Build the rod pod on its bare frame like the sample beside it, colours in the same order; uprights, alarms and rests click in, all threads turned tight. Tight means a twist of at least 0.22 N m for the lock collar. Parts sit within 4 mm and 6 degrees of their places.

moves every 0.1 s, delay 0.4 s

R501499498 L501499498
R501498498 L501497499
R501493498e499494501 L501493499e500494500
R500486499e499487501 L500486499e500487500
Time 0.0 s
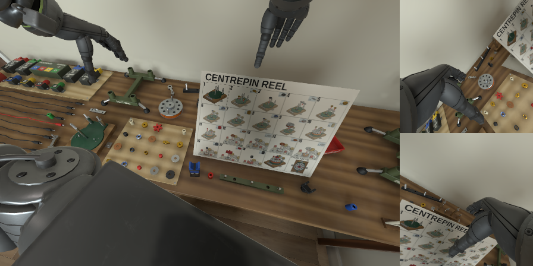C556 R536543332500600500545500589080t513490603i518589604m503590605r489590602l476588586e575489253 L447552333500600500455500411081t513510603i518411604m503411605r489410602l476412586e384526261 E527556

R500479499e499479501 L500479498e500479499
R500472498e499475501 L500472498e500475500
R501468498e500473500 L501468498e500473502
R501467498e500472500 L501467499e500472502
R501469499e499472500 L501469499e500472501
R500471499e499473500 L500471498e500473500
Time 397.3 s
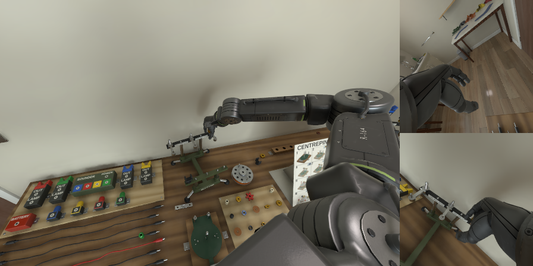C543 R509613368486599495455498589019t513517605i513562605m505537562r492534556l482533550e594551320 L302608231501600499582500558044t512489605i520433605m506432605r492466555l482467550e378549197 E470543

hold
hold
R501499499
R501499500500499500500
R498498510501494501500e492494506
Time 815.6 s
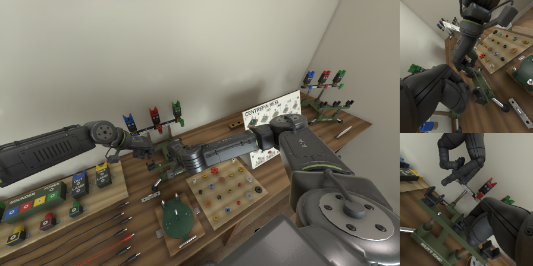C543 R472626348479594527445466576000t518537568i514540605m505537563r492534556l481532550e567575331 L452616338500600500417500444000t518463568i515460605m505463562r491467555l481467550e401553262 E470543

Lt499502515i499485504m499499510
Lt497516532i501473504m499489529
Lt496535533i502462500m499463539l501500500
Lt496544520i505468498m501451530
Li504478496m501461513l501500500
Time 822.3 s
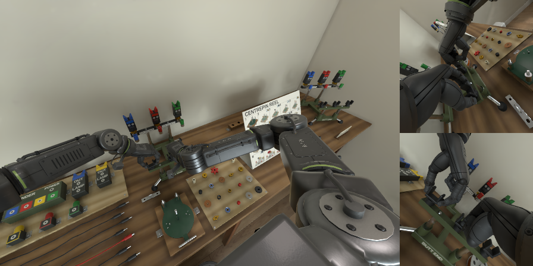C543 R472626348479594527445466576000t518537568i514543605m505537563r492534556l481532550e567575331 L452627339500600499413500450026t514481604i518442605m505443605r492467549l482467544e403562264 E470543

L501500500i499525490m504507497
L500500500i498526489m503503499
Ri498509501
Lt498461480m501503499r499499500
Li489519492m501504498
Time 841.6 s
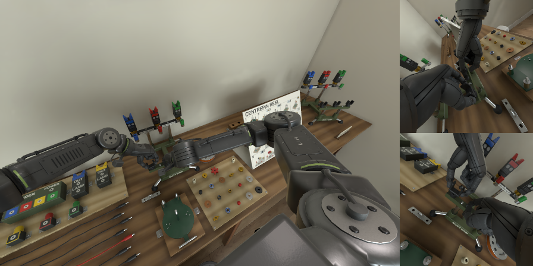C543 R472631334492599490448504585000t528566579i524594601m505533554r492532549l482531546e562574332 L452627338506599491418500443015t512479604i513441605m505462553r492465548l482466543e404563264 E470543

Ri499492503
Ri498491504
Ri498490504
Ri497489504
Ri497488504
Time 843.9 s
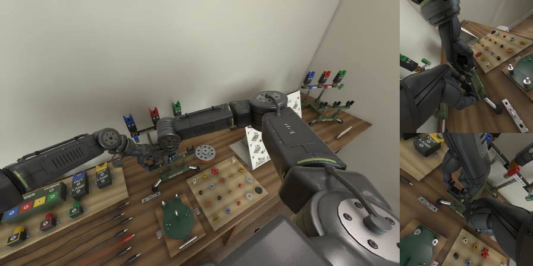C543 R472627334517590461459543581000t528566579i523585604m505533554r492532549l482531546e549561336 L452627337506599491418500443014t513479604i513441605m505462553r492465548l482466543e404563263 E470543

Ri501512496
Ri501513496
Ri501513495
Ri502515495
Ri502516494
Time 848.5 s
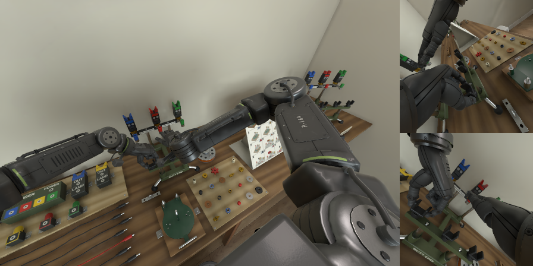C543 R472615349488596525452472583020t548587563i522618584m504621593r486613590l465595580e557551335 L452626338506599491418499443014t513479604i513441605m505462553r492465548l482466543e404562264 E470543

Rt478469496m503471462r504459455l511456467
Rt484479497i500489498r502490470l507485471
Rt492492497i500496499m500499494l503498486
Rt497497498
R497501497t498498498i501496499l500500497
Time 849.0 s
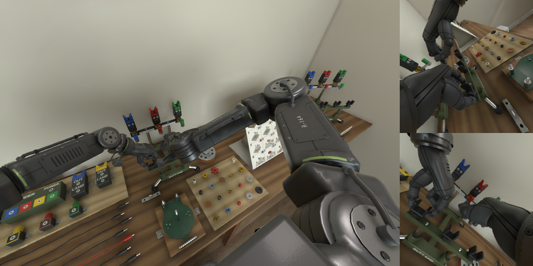C543 R472615349488596525452472583000t535559573i514555608m504542582r490544586l474548581e557551335 L452626338506599491418499443014t513479604i513441605m505462553r492465548l482466543e404562264 E470543

R491504493
R485508489
R482512486500499500500
R484516487
R489519491e481511501
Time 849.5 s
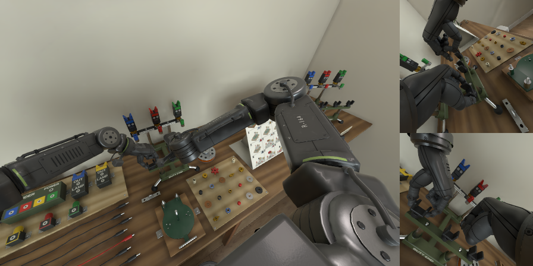C543 R472615349488596525452472583000t519539568i514543605m505536563r492534556l481532551e557551336 L452626338506599491418499443015t513479604i513441605m505462553r492465548l482466543e404562264 E470543

R495521495
R498522498
R499520498
R499516498
R500510498
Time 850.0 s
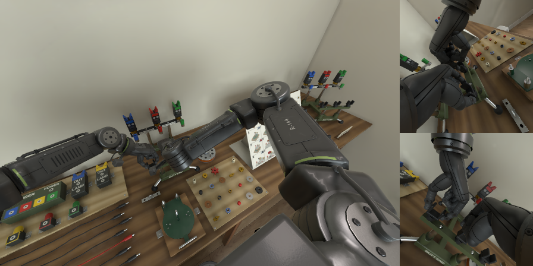C543 R466621345488596525451473583000t518537568i515541605m505536563r492534556l481533550e549555336 L452626338506599491418500443014t513479604i513441605m505462553r492465548l482466543e404562264 E470543

hold
hold
hold
R500500499
hold
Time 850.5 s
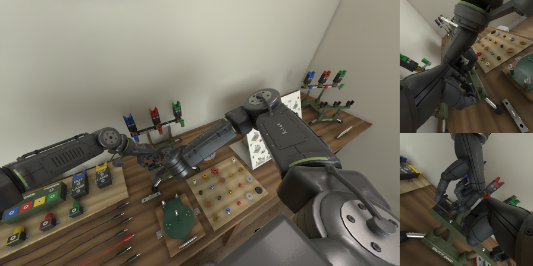C543 R465629344488596525451473583000t518537568i515541605m505536563r492534556l481533550e547560336 L452627338506599491418500443014t513479604i513441605m505462553r492465548l482466543e404563264 E470543

R500501499502500501500
R500503499504501502500
R500505499505501503500
R500506499r499499500
R500507498 Lt504463482r499499499l500499499
R500508498
R500510498
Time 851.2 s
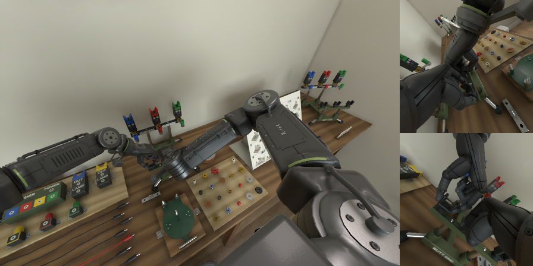C543 R465629344487596526452471582000t518537568i515541605m505536563r492534555l481533550e546561336 L452627338506599491418500443015t513479604i513441605m505462553r492465548l482466543e404563264 E470543

R500511499r500500503 L500498501
R500512499 L500497501
R500513499 L500496501
Rr501499505e497504500
L500496501
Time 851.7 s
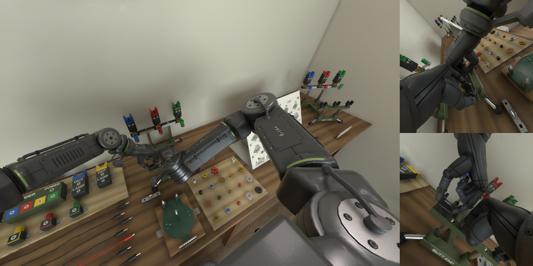C543 R464630345486594530453467582000t518537568i515541605m505536563r491534552l481533550e546563337 L452627338506599491418500443015t513479604i513441605m505462553r491465547l482465542e404563264 E470543

Rr501498506
Rr501498507
hold
Rr500497508
Rr500497508
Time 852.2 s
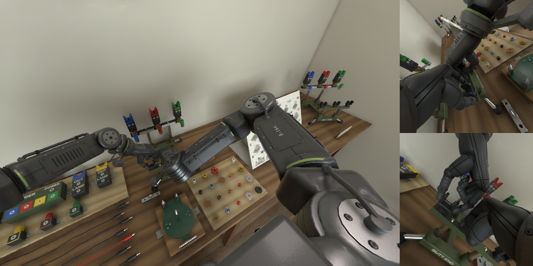C543 R464630345486594530452467581000t518537568i515541605m505536563r491536551l481533550e545562337 L452627338506599491418500443015t512479604i513441605m505462553r491465547l482465542e404563264 E470543

R501513499r500497509
L500495501
R500514499
R500515499r500498510 L500494501
L500493501
Rr500498511 L500492501
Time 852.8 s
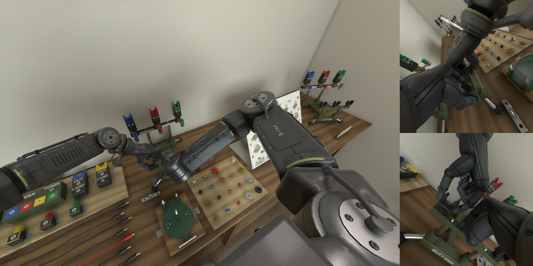C543 R464630345486594530452467581000t518537568i515541605m505536563r492535552l481533550e545562337 L452626338506599491418500443015t512479604i513441605m505462553r491465547l482465542e404563265 E470543

hold
Rr501498512 Lt505462481r500499500
hold
Rr501498512
Rr500499512
hold
R500515501 L499502501500502500500
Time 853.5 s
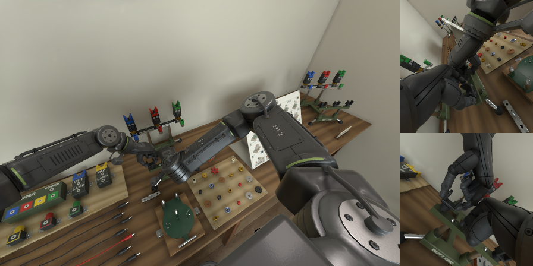C543 R464630345487594531452467581000t518537568i515541605m505536563r492533553l481533550e544562338 L452624339506599491418500443015t512479604i513441605m505462553r491464547l482465542e403562265 E470543

R500514500 L499501501500504500500
R500513501 L498501501500506500500
R500512501 L498501502500508500500
R500512501r499500512 L498501501500507500500
hold
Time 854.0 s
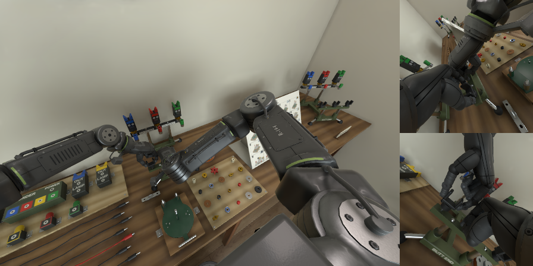C543 R464630345487594531452467581000t518537568i515541605m505536563r492533553l481533550e544562338 L451624339506599491418500443015t512479604i513441605m505462553r491464547l482465542e403562265 E470543

hold
Rr500501511
hold
hold
Rr500500509
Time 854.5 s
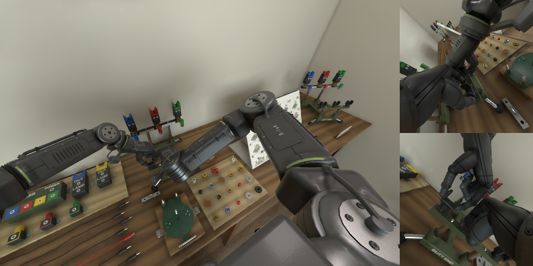C543 R464630345487594530452467581000t518537568i515541605m505536563r491532555l481533550e544562337 L451624339505599491413500451014t512479604i513441605m505462553r491464547l482465542e405564266 E470543

hold
Rr500500508 L499501502
L499502503
R501513500
Rr501500507
hold
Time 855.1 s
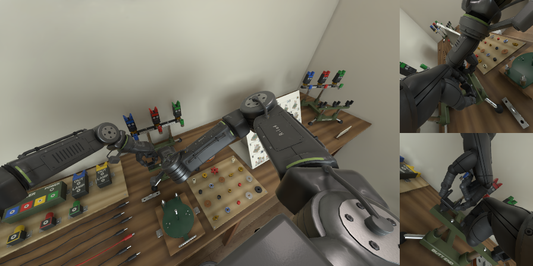C543 R464630345487594531452467581000t518537568i515541605m505536563r491533556l481533550e544562338 L451624339505599491413500451014t512479604i513441605m505462553r491464547l482465542e405563266 E470543

hold
Rr500499507
L500502500
Rr500499506 L500503500
Rr499499507 L500505500
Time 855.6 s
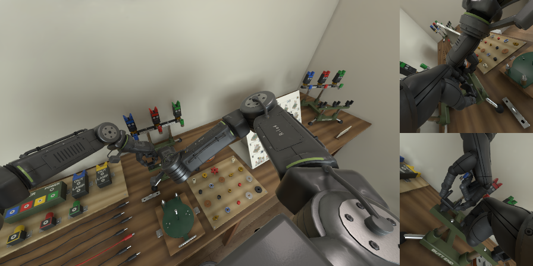C543 R464630345487594531452467581000t518537568i515541605m505536563r492533555l481533550e544562337 L451625339505599491413500451014t512479604i513441605m505462553r491464547l482465542e405564266 E470543

Rr499499507 L500506500
L500506500
L499506501
Rr500500507 L499506501
L499506501
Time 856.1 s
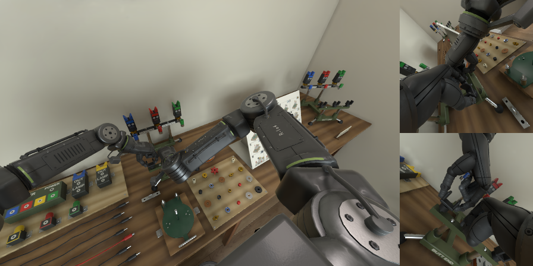C543 R464630345487594530452467581000t518537568i515541605m505536563r492533554l481533550e544562337 L451625339505599491413500451014t512479604i513441605m505462553r491464547l482465542e405564266 E470543

L499507501
Rr501499507 L499508501
hold
hold
L499508501
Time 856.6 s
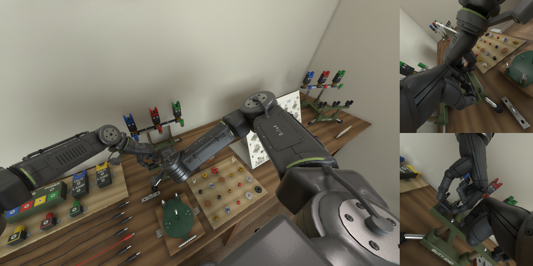C543 R464630345487594530452467581000t518537568i515541605m505536563r491533555l481533550e544562338 L451627339505599491413500451014t513479604i513441605m505462553r491464547l482465542e406565266 E470543

Rr500498506
L499509501
L499510501
hold
hold
L499510501
Rr500497505 L499511501
L500512501
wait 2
L499511501
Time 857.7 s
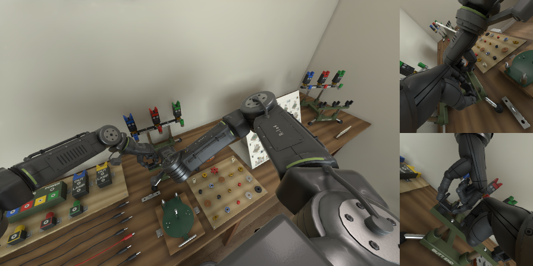C543 R464630346486594530452467581000t518537568i515541605m505536563r492534555l481533550e544562338 L451627340505600491413500451014t513478604i513441605m505462553r491464547l482465542e406566267 E470543

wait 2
L499508501
L499506501
L499504501
L499502501
L499501501
Rr501498506 L500500501
R501512499
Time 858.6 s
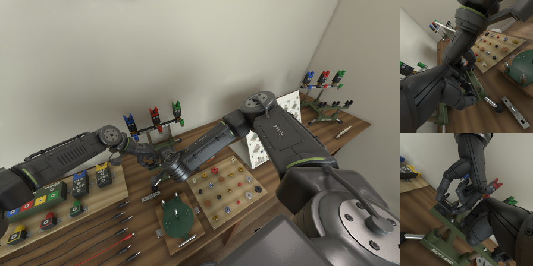C543 R464630346486594530452467581000t518537568i515541605m505536563r492533555l481533550e544562338 L451627339505600491413500451014t513478604i513441605m505462553r491464547l482465542e406566267 E470543

hold
hold
L499499501
Rr500499507 L499498501
L499497501
hold
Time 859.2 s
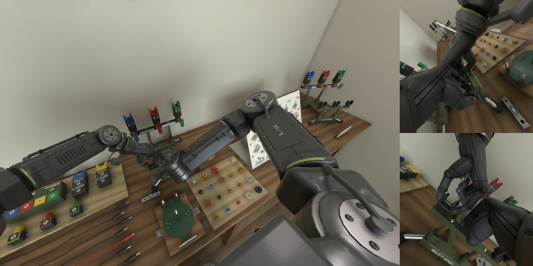C543 R464630345486594530452467581000t518537568i515541605m505536563r492533554l481533550e545562337 L451627339505599491413500451014t513478604i513441605m505462553r491464547l482465542e406566266 E470543

L500497501
hold
Rr499499508
hold
Rr499500508
Rr500500508
Lt502479493i503521493
L499499501t501500500i500501500
R501509500 Lt500501500i500499500
R501503500 L499500501t500501500i500499500
R501493500 Lt499501500i500499500e501497501
R502483501 Lt500502500i500498500
R508469502499498501500 Lt499508500i500493500m500501504r500501503l500501503
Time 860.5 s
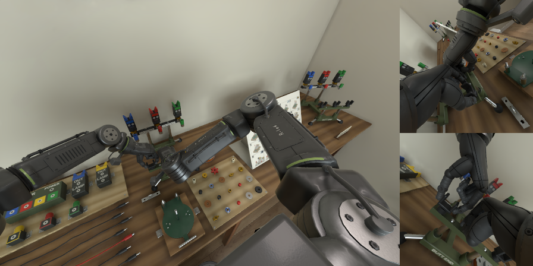C543 R464630345487594530452467581000t518537568i515541605m505536563r491533554l481533550e545562337 L451627339505599491413500451017t514480604i513439605m505462553r491464547l482465542e405565266 E470543

R518456501498494499500r500501498e533468499 Li500493500m500500505e501501501
R532453499497487496500r500501495e552463493 L501494497500500500500t499505500i500497500m500500505r500502506l501501505
R546459498495480494500r500501495e571465484 L501485497i500501500m500500505r500500503l501501502
R556467497493474492500 L500473494m500501504r500500503l500500501
R562472497492471492500e593485462 L498460488m500501503l500500501e487474491
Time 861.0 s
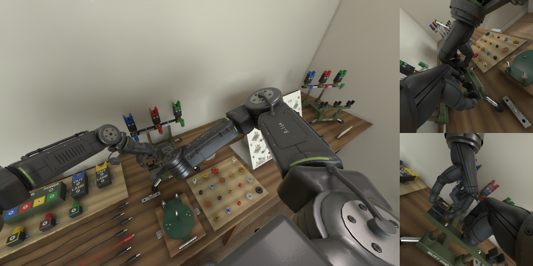C543 R466624344486595529452468582000t518537568i515541605m505536563r491532561l481533550e548559336 L451627338505599491413500451025t513485604i513434605m505463555r491465548l481466544e406564264 E470543

R564474496492469493500e589499453 L495456474m500500502r500500502e477470482
R563474496492469495500e581512447 L491458458e470469469
R559475496492470496500e567519448 L488465446l500500501
R553477496493473498500 L486470439t500499500r500501501l500500501
R540481496494478499500 L486473439l500500501
